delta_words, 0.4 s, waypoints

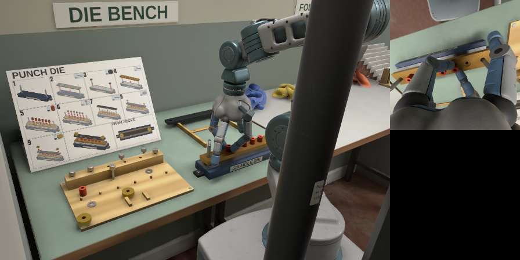R 114 446 810, 0 100 0, -89 0 46, 10, tips 0 -14 156, 97 0 156, 0 15 157, -109 0 151. Base. Camera 514, 2 44 90, 100 -4 0

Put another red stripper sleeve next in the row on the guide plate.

R right 0 ccw 3 close 10t500500500i500500500m500499500r500500500 B500500500
